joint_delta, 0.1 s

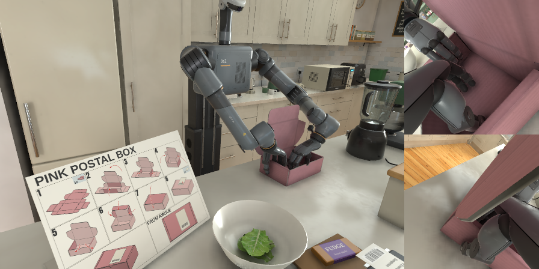R joints 84 52 -126 91 -8 24 71, 488 -73 944, 0 1 -100, -3 100 1, 18, tips 17 24 122, 25 59 125, 6 58 125, -14 63 120. L joints 38 35 -47 86 85 -71 -66, 526 67 934, 1 -1 -100, 25 97 -1, 59, tips 17 -10 123, 27 -86 125, 6 -85 124, -16 -85 121. Torso joints 813. Base. Camera 1089 -870 1448, -76 55 -35, 57 82 2

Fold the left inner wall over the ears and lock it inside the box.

R498499497492500504499483t502515496i499484494m500491496r500498500 L498494499484504501488501t500501500i500501500m500500500r500500500
